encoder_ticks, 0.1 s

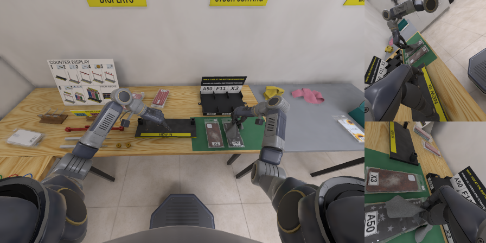R joints 35 38 -13 67 44 -92 -68, 545 -319 62, 0 0 -100, 63 78 0, 0, tips 15 40 125, 23 52 126, 4 51 126, -13 47 121, -28 49 110. L joints 44 49 -63 88 78 -90 -58, 460 123 121, 0 0 -100, 0 100 0, 72, tips 15 12 123, 16 -106 124, 6 -43 74, -10 -40 66, -21 -39 60. Torso joints 603. Base. Head 0 53. Camera 109 -1 656, 60 0 -80, 0 -100 0
2445,2482,1897,2815,2545,1003,1272,0,15,40,125,23,52,126,4,51,126,-13,47,121,-28,49,110,2544,2609,1329,3050,2935,1027,1390,72,15,12,123,16,-106,124,6,-43,74,-10,-40,66,-21,-39,60,603,0,0,2048,2047,2650

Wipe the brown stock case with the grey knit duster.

2424,2506,1899,2883,2549,944,1348,1,19,74,108,19,32,117,5,43,121,-13,47,121,-28,49,110,2544,2608,1329,3050,2935,1027,1390,72,15,12,123,16,-107,123,6,-44,73,-10,-40,66,-21,-39,60,603,0,0,2048,2049,2650
